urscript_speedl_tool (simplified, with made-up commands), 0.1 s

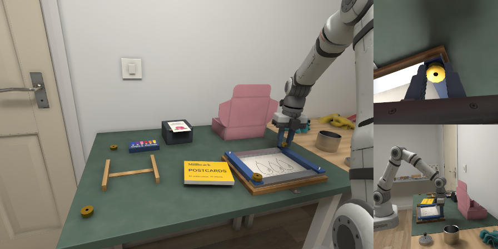R 403 322 683, 0 100 1, 100 0 1, 25. Camera 376, 1 35 94, 100 -4 0

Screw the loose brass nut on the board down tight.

speedl(in_tool([0.000, 0.000, 0.000, 0.03, -0.01, -0.43]), a=5)
rq_move(218)
